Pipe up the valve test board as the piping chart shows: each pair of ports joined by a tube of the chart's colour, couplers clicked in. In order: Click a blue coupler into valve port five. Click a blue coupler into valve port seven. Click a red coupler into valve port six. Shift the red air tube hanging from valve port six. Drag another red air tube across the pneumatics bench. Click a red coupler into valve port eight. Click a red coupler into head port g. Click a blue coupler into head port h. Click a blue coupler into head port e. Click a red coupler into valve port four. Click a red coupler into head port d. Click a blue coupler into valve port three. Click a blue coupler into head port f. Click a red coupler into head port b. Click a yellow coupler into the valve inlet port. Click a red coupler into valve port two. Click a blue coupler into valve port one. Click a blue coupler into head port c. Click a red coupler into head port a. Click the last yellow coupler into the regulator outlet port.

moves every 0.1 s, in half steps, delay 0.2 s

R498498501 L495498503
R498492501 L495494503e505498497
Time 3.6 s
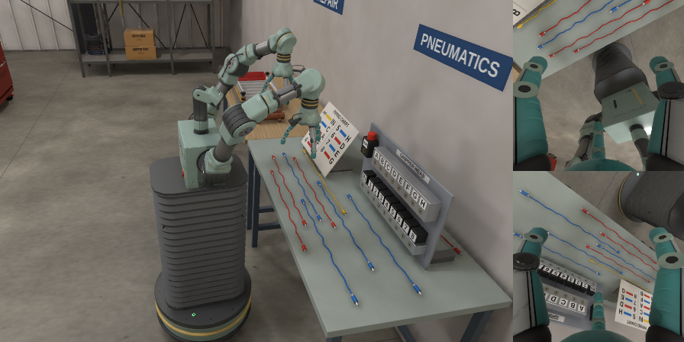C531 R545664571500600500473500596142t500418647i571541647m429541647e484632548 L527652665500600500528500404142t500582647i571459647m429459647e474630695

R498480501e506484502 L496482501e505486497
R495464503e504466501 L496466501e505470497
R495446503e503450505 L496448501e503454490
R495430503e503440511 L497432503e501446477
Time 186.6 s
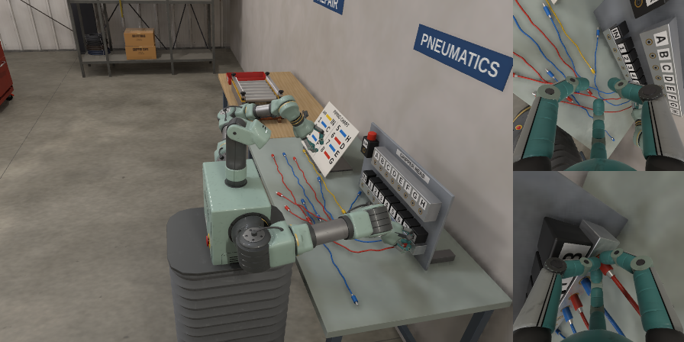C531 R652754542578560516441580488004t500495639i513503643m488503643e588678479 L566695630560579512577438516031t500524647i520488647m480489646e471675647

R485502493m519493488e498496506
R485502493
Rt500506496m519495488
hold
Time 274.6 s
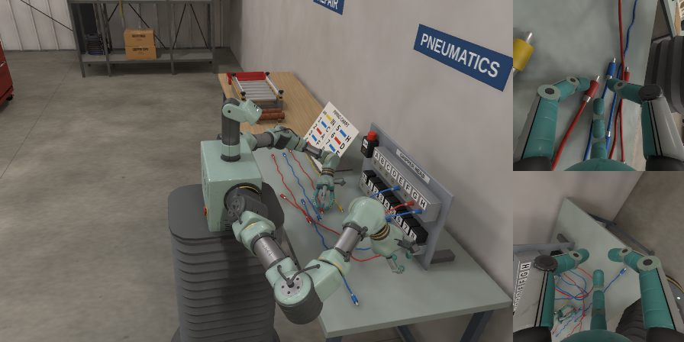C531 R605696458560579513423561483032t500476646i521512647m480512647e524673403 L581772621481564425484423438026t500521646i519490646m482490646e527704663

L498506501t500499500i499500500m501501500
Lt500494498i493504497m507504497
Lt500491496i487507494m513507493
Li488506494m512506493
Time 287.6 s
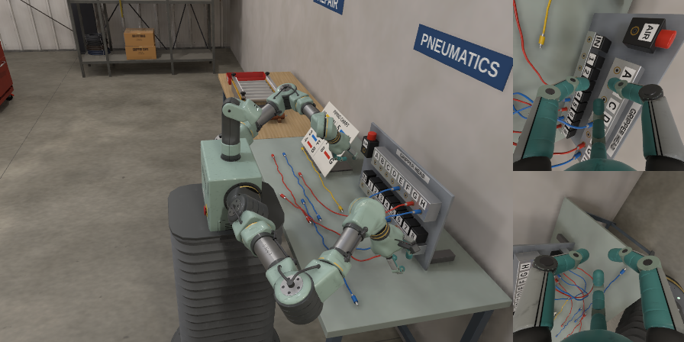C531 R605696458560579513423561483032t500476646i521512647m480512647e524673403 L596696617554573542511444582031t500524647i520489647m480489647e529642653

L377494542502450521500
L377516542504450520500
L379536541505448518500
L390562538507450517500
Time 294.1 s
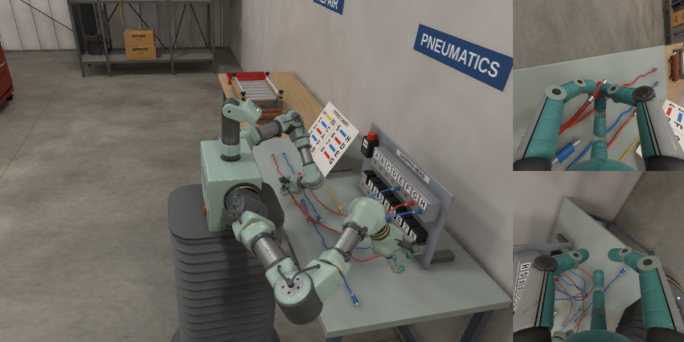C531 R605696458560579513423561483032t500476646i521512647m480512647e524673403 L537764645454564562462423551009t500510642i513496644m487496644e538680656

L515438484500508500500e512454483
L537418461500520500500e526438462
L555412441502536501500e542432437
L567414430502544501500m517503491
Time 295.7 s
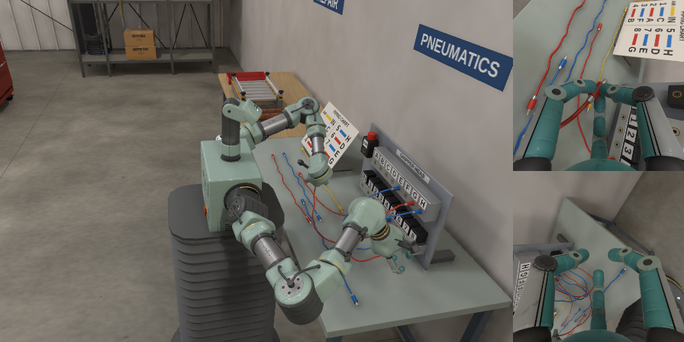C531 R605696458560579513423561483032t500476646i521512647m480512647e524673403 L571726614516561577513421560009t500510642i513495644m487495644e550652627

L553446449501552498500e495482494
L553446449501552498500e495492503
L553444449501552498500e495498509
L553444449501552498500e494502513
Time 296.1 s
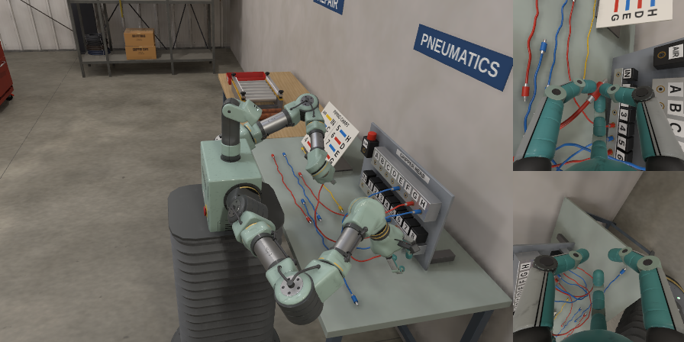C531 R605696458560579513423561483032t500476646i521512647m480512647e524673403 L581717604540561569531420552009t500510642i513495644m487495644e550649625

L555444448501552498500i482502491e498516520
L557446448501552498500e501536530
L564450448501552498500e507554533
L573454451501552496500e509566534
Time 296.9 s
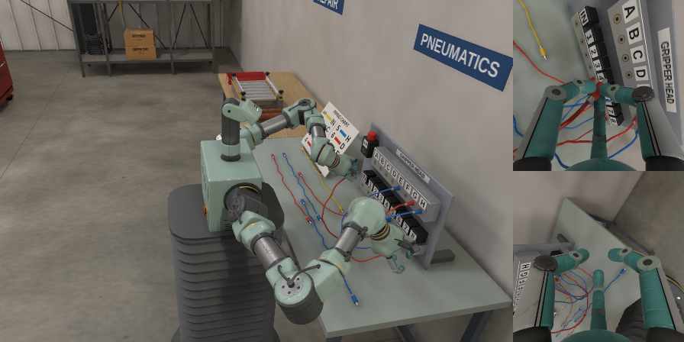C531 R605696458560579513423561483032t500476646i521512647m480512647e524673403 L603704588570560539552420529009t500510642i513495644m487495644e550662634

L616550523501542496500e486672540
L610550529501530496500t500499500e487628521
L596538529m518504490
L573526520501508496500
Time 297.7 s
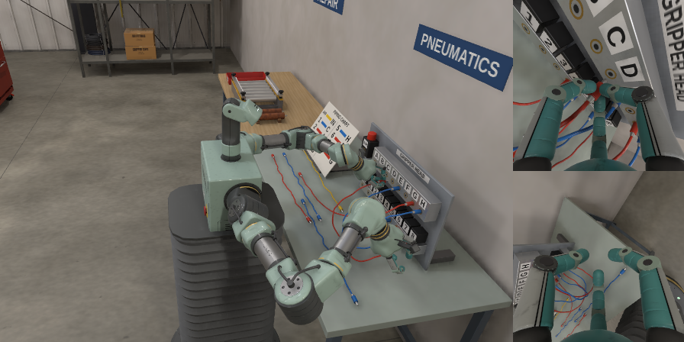C531 R605696458560579514423561483032t500476646i521512647m480512647e524673403 L632713591579558520556419514009t500510643i513495644m487495644e550692639

hold
Li482502490
hold
hold
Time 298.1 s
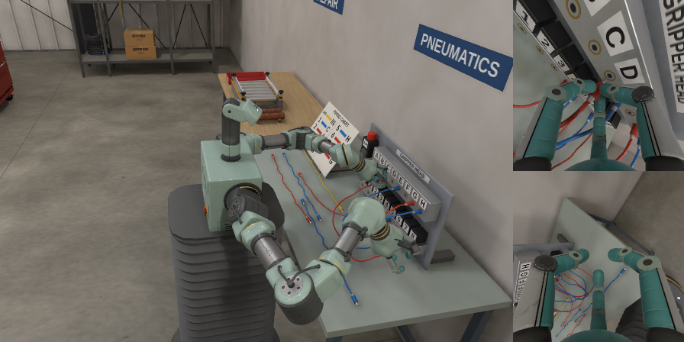C531 R605696458560579513423561483032t500476646i521512647m480512647e524673403 L633714591579558520556419514009t500510643i513495644m487495644e550692639

hold
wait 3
L503496503499502502500
L511494503499502504500t500500499
L515494505
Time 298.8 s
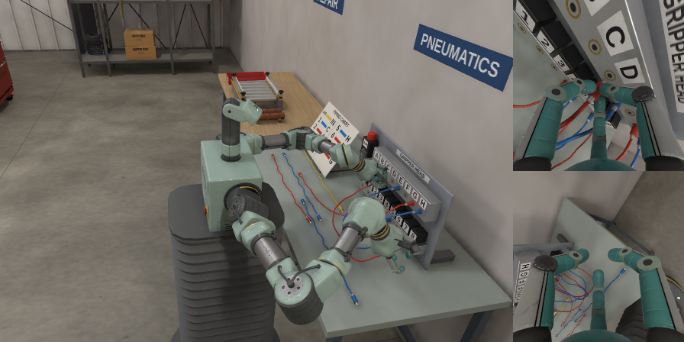C531 R605696458560579513423561483032t500476646i521512647m480512647e524673403 L633714591579558520556419514009t500510643i513495644m487495644e550692639

L517496505
L513498504t500500501
L511496505
L507496504
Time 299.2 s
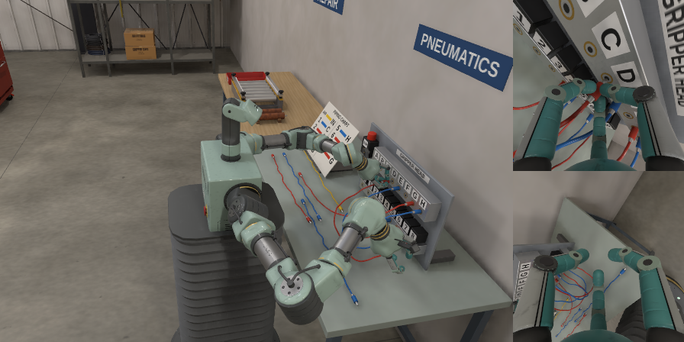C531 R605696458560579513423561483032t500476646i521512647m480512647e524673403 L636714592578560519558420514010t500511642i513495644m487495644e550691638

L505496504
hold
hold
hold
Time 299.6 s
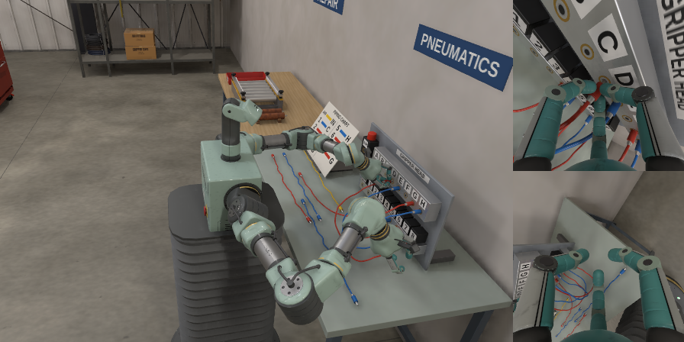C531 R605696458560579513423561483032t500476646i521512647m480512647e524673403 L637714592578560519558420514010t500511643i513495644m487495644e551691638

Lt500497498i479504488m522506487
L503498503t500494497i476506486m525508484
L507498504t500494497i475506485m525508483
L511498505
L515498507t500496498i475506484
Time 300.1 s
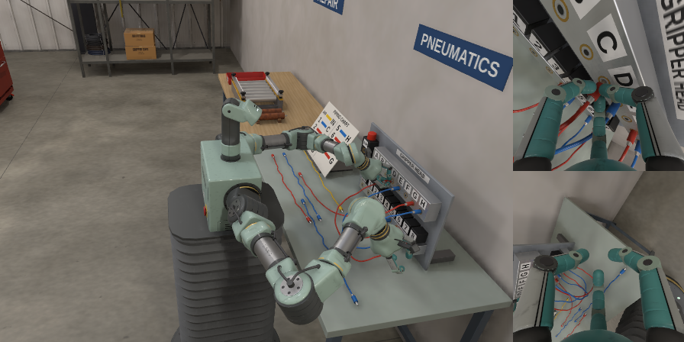C531 R605696458560579513423561483032t500476646i521512647m480512647e524673403 L637714592578560519558420514008t500509642i513495644m487495644e551691637

L515498507
L517498507
L519498508t500497498m525508483
L520498508i475506485
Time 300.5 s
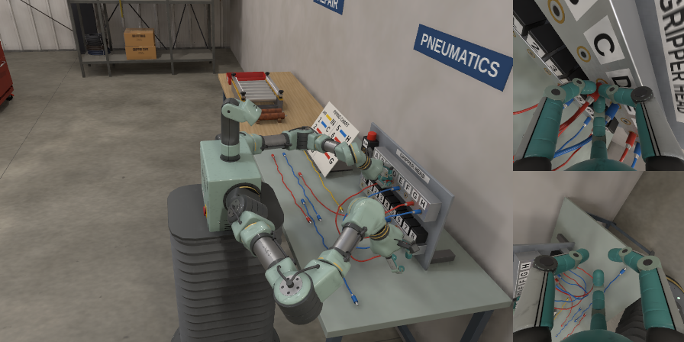C531 R605696458560579513423561483032t500476646i521512647m480512647e524673403 L639713592578560519558420514008t500508642i513495643m487494643e551691637

L519498508
L513498506m524508484
L507500504t500498499m524508485
L503500503t500499500m524509485
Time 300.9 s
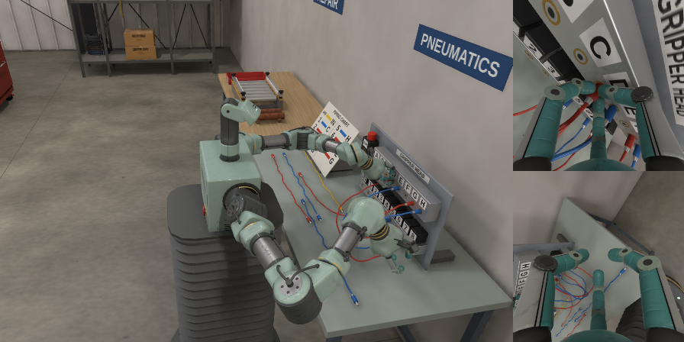C531 R605696458560579513423561483032t500476646i521512647m480512647e524673403 L640713593578560519558420514008t500508641i513494643m488493643e551691636

L497500503m524509484
L493500502m525509484
L489500501
L487498500i474507484
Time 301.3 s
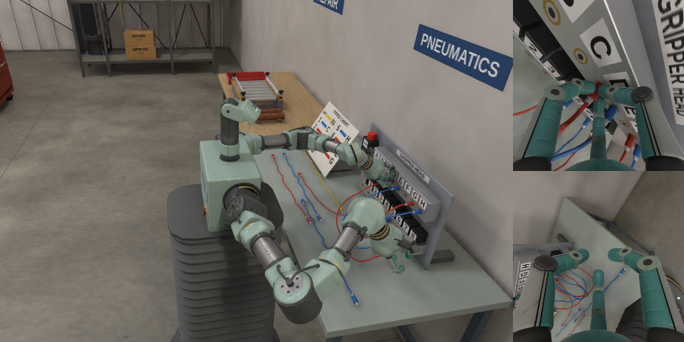C531 R605696458560579513423561483032t500476646i521512647m480512647e524673403 L640713593578560519558420514008t500508642i513494643m488494643e551691636

hold
L490498499m526508483
hold
hold
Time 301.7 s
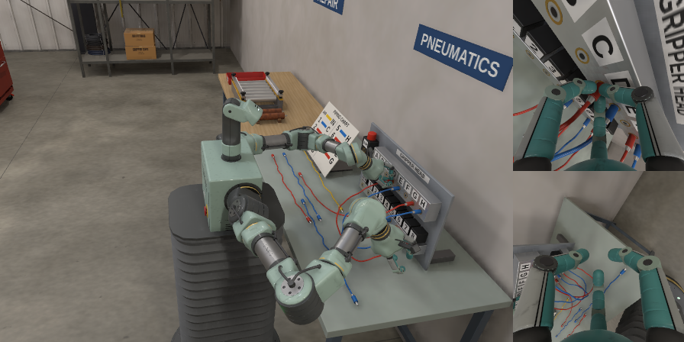C531 R606696458560579513423561483032t500476646i521512647m480512647e524673403 L639714593578559519558420514008t500510642i512496643m487495643e551691637

L494496500t500498499i485505492m516506491
L496496501t500499500i497500499m503501499
Lt500501500i501499500m499499500
L494496500t500502500i502498500m498498500
L494498500t500504500i502498500m498498500
L490498499
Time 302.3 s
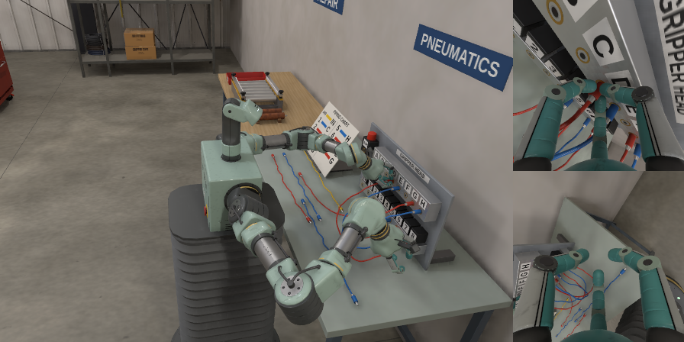C531 R605696458560579513423561483032t500476646i521512647m480512647e524673403 L639713593578559519558420514012t500511643i514496644m485495644e551691637

L485494500i501498500m499499500
L480490498m500500499
L470478497
L458464494t500504502i502498501m499498501
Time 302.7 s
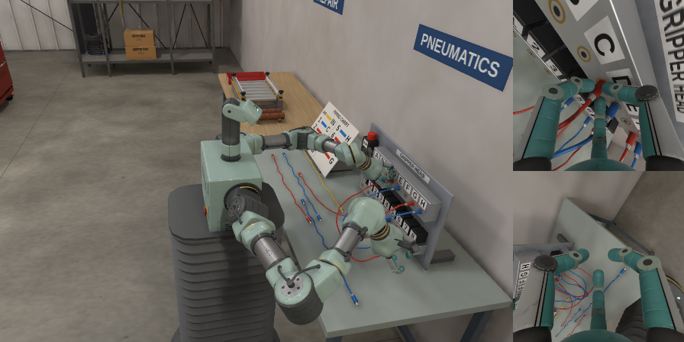C531 R605696458560579513423561483032t500476646i521512647m480512647e524673403 L638713592578559519558420514017t500514643i516494644m484494644e551691638

L438448490t500506503i503497502m497496503
L421438485t500507503i503496502m496496503
L403442481m497497502
L396454479t500503501i502498501m498498501
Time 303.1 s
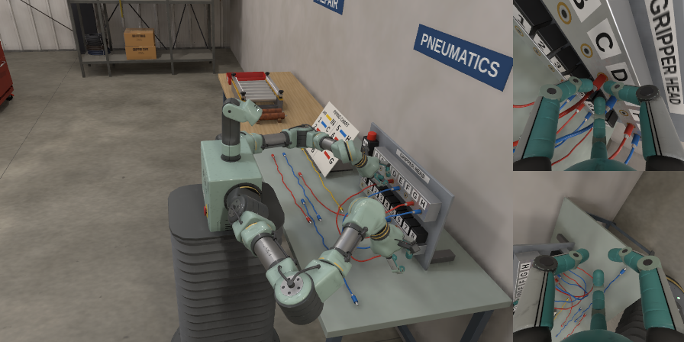C531 R605696458560579513423561483032t500476646i521512647m480512647e524673403 L631708591578559519558419514024t500519645i518491645m482491645e550687640

L395472481
L405486482
L423494485t500501500
L443498489
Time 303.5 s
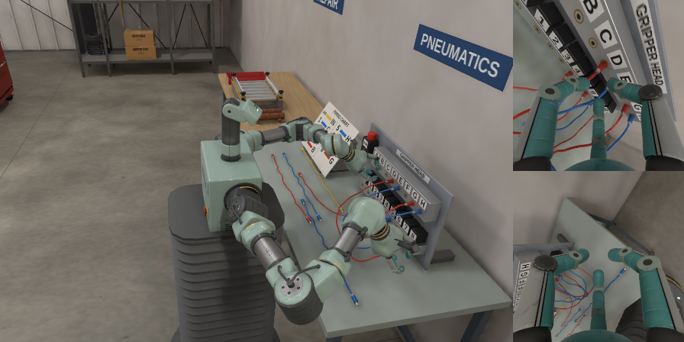C531 R605696458560579514423561483032t500476646i521512647m480512647e524673403 L616701588579559518557419514030t500523647i520489646m480489647e548679643

L466498496
hold
L491498502
hold
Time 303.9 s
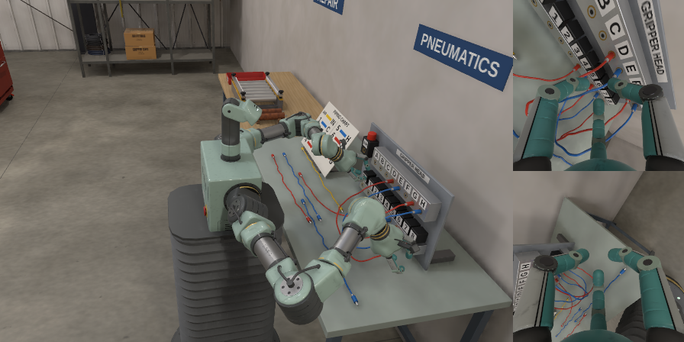C531 R605696458560579513423561483032t500476646i521512647m480512647e524673403 L607701586578559519558419514031t500524647i520489646m480489647e548676643

hold
hold
B500504500
B499517499
B498533498
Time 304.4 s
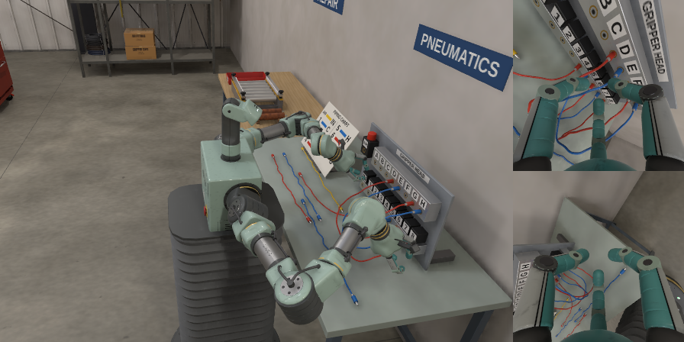C531 R605696458560579514423561483032t500476646i521512647m480512647e524673403 L607701586578559519558420514031t500524647i520489646m480489647e548675643

B498544497
B498547497
B498540498
B499525499
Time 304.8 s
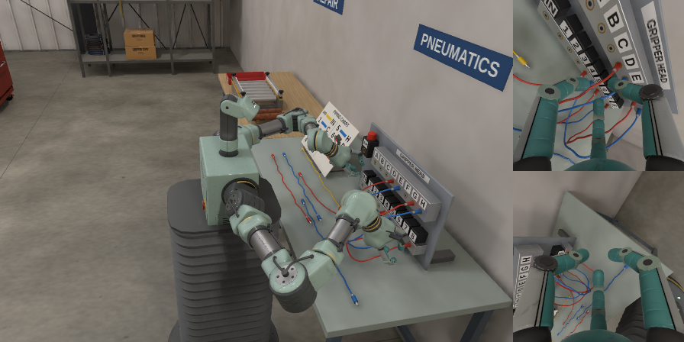C531 R600695473560579513423561483032t500476646i521512647m480512647e520672418 L603701601578559518558420514031t500524647i520489646m480489647e543676659

hold
hold
hold
hold
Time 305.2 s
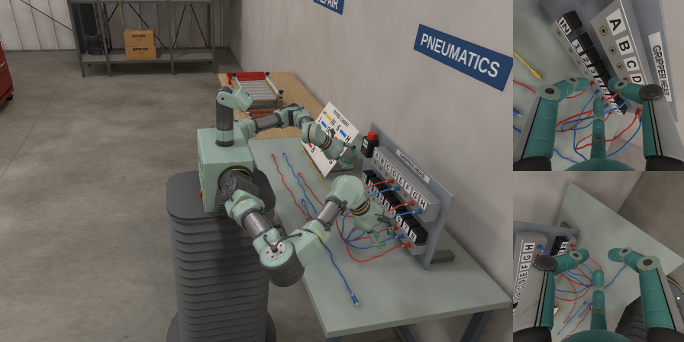C531 R599696479560579513423561484032t500476646i521512647m480512647e517674424 L602701606578559518558420514031t500524647i520489647m480489647e544675663

hold
hold
hold
hold
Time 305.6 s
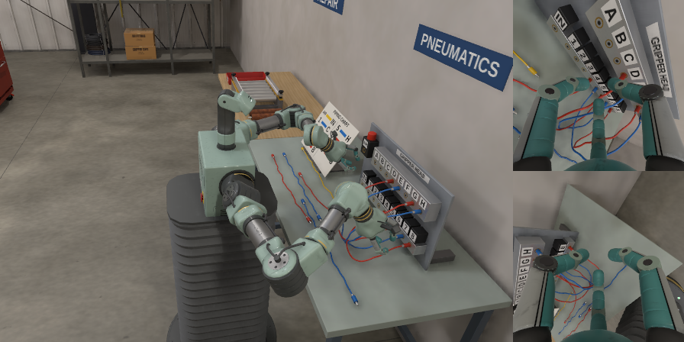C531 R599695479560579513423561484032t500476646i521512647m480512647e517673423 L602701607578559518558420514031t500524647i520489647m480489647e543676664

hold
hold
hold
hold
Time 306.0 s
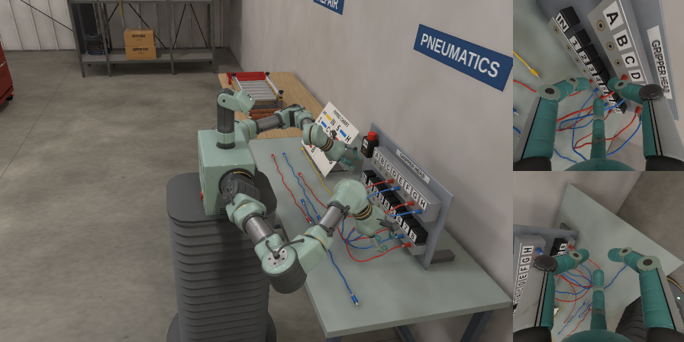C531 R599696478560579513423561484032t500476646i521512647m480512647e517673423 L602701605578559518558420513031t500524647i520489646m480489647e543675663

hold
R497496503 L485520508
L481540509498500499500
L496550505489502497500
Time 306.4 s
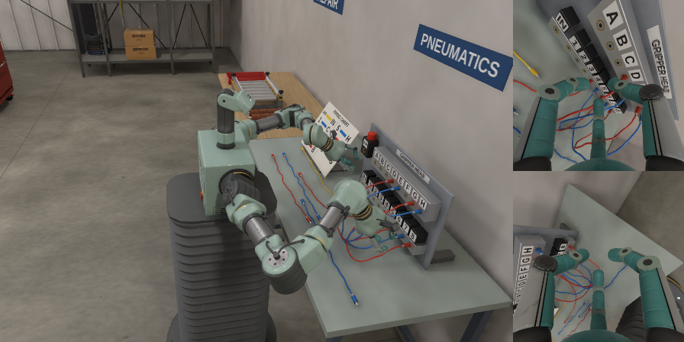C531 R599696478560579513423561484032t500476646i521512647m480512647e517673424 L601703606578560518558420514031t500524647i520489646m480489647e543676664

L521544498477504493500
L548530494468510488500
L562518489465514483500
L569504487469520478500
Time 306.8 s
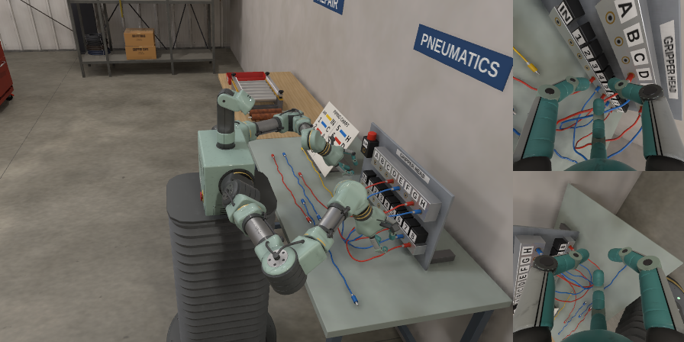C531 R599696478560579513423561484032t500476646i521512647m480512647e517673423 L604709606580559511556420520031t500524647i520489647m480489647e541686667

L569494485472526475500
L565486484478532470500
L559482484483536468500
L550480486490538466500
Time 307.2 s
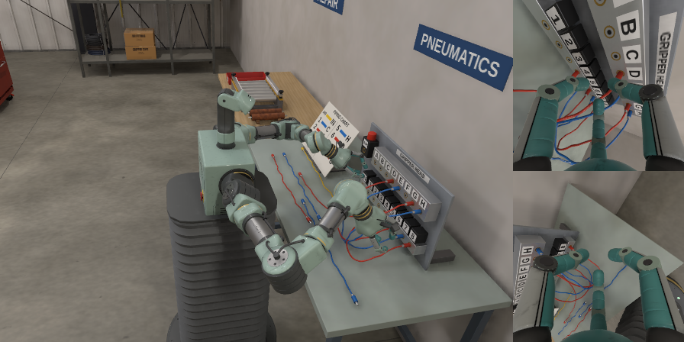C531 R599696478560579513423561484032t500476646i521512647m480512647e517673423 L615710603586550493550418527031t500524647i520489647m480489647e537697670

L539480489495540467500
L528482490500542466500
L518486489505544468500
L507494490509544471500
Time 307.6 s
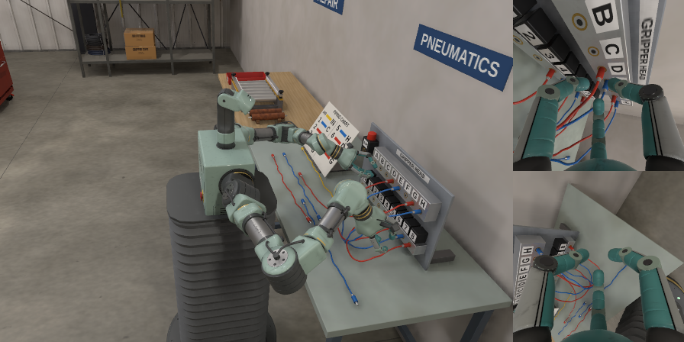C531 R599696478560579513423561484032t500476646i521512647m480512647e517673423 L623707599590532470539410520031t500524647i520489647m480489647e533703674

L498500491510544474500
L488508492511544476500
L481514492515544477500
L475522494518546480500
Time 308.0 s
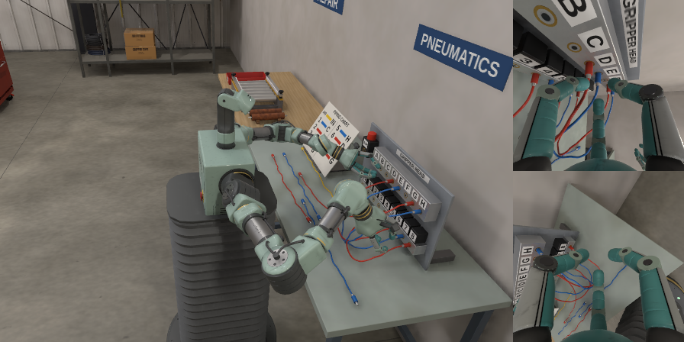C531 R599696478560579513423561484032t500476646i521512647m480512647e517673423 L624707597585524453530405508031t500524647i520489647m480489647e528703679

L470530497520546481500
L463538499521546485500
L457544504521544487500
L452550508522544490500
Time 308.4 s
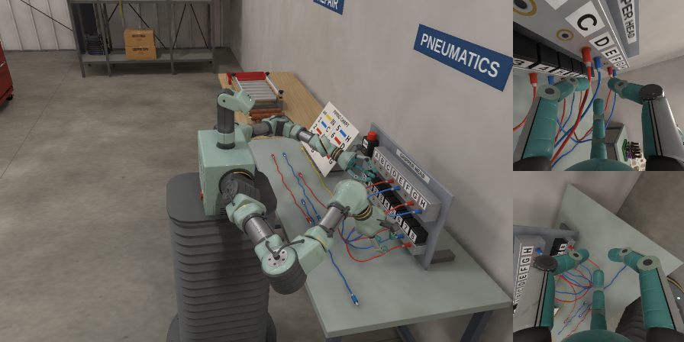C531 R599696478560579513423561484032t500476646i521512647m480512647e517673423 L618712595572522434519402489031t500524647i520489647m480489647e526695683

L445556515523544492500
L442562520525544495500
L437568523526544497500
L433574530527544502500
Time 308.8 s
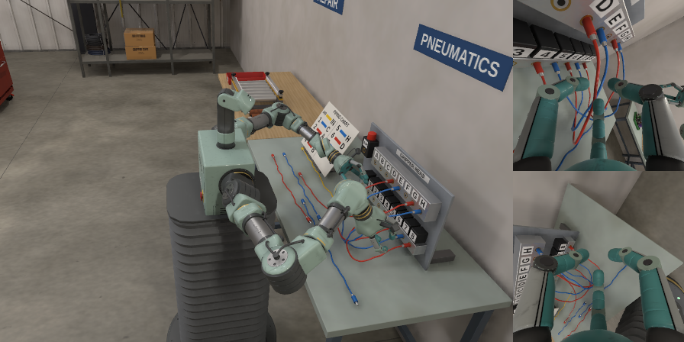C531 R599696478560579513423561484032t500476646i521512647m480512647e517673423 L611720597558526423511404475031t500524647i520489647m480489647e526680684

L429578533528544504500e513462483
L425580540529544507500e507482492
L422582543529544509500e503498497
L420584551528544512500e499512502
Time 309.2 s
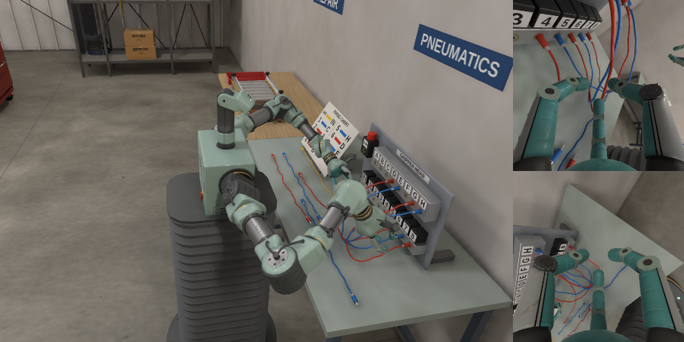C531 R599696478560579513423561484032t500476646i521512647m480512647e517673423 L601733601539538416504409460031t500524647i520489647m480489647e527672683

L418582557527542514500e499520504
L415582560528542517500e496526507
L416580563528540519500e493532508
L425576555524534518500e498540506
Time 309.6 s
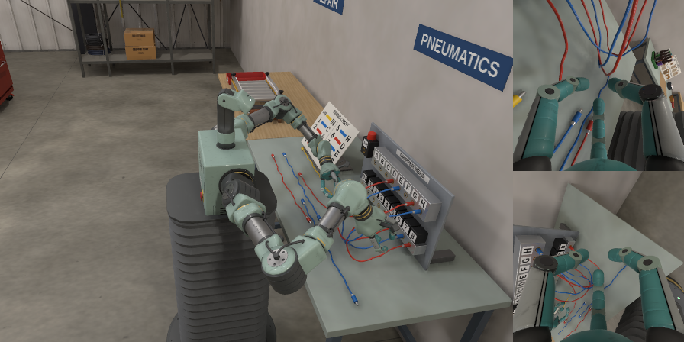C531 R599696478560579513423561484032t500476646i521512647m480512647e517673423 L588746609516553416499415447031t500524647i520489647m480489647e526674684

L439572542520528517500e499546504
L460560523e501550502
Re504498501 L477550506e502552499
L489532497e502542499
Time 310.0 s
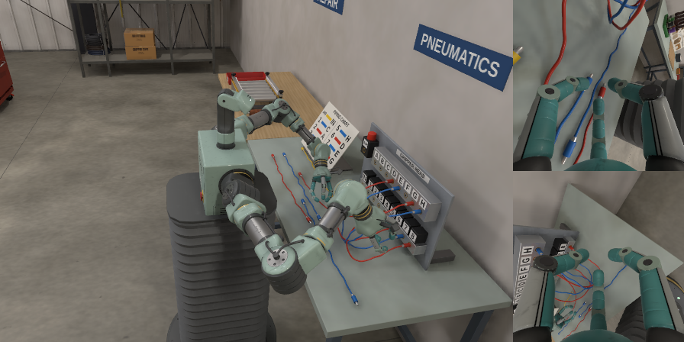C531 R599696478560579513423561484032t500476646i521512647m480512647e517673423 L577758617498562422496422438031t500524647i520489647m480489647e525681685

hold
hold
hold
L498498501
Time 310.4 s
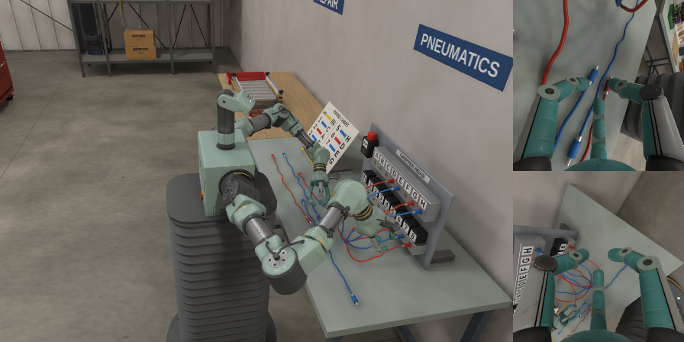C531 R599696478560579513423561484032t500476646i521512647m480512647e517674424 L576763616496563423496423437031t500524647i520489647m480489647e525685685

hold
L497502495
L496508484500498500500
L496514472
L495520463502496501500
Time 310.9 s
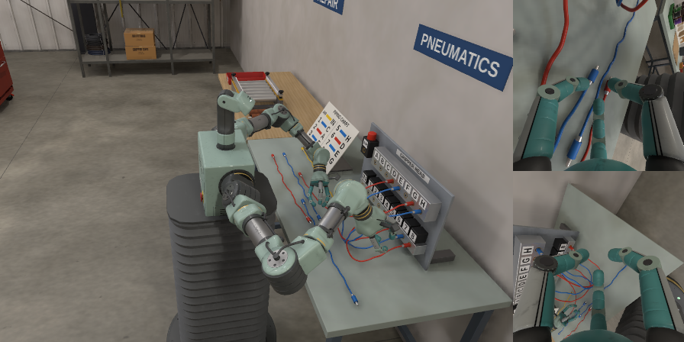C531 R599696478560579513423561484032t500476646i521512647m480512647e517674424 L576763615496563423496423437031t500524647i520489647m480489647e525686685

L495524461
L496530463500496500500
L497530470
L496528478
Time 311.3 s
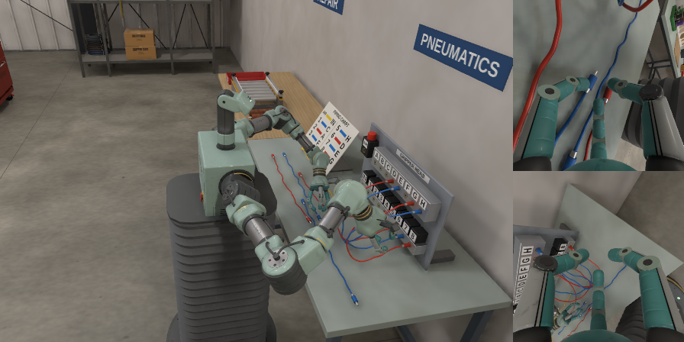C531 R599696478560579513423561484032t500476646i521512647m480512647e517674424 L575768609497564423498423436031t500524647i520489647m480489647e527688683

L498522487t500498499i497501499m503501499
L497520495t500494498i493504497m508504497
L498516499t500499500i499500500m501500500
L498512501t500497499i495503498m505503498
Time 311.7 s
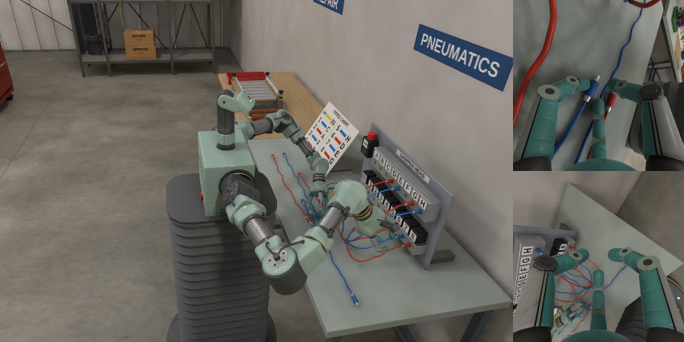C531 R599696478560579513423561484032t500476646i521512647m480512647e517674424 L575772607498563423498423437025t500521646i518490645m483490646e528692682

L498510501t500500501i500500501m500500501
Lt500498499i497502499m503502499
Lt500493497i491505496m509505496
Lt500488494i485508491m516508491
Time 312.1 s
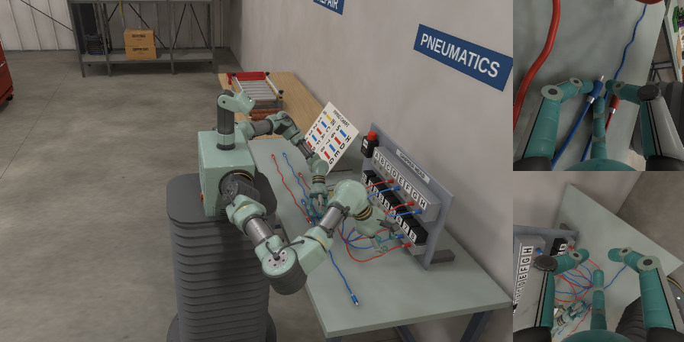C531 R599696478560579513423561484032t500476646i521512647m480512647e517674424 L575774607498563423498423437020t500519646i515492645m485493645e528693681

Lt500493497i489505494m511505494
Lt500496498i487504493m513504493
Lt500497499i486504493m513504493
hold
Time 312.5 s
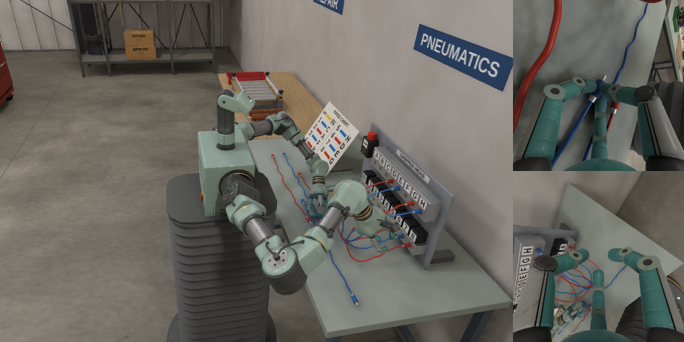C531 R599696478560579513423561484032t500476646i521512647m480512647e517674424 L576774607498563423498423437010t500511642i514496643m487496643e528694681

L498492501
L498484501
L498472501
L498460501
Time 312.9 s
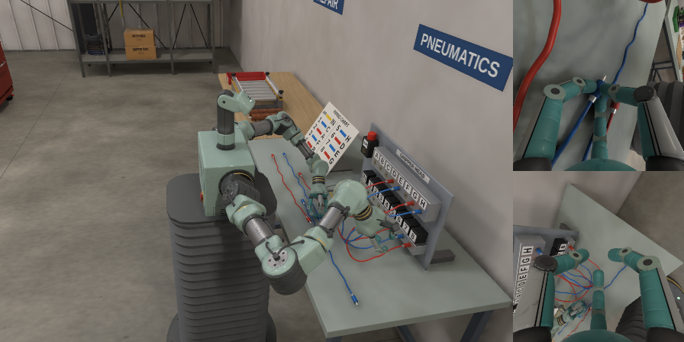C531 R599696478560579513423561484032t500476646i521512647m480512647e517674424 L575773607498563423498423437010t500511642i514496643m487496643e528693681

L498452501i486503493m514503493
L496448501e501462502
L498454501
hold
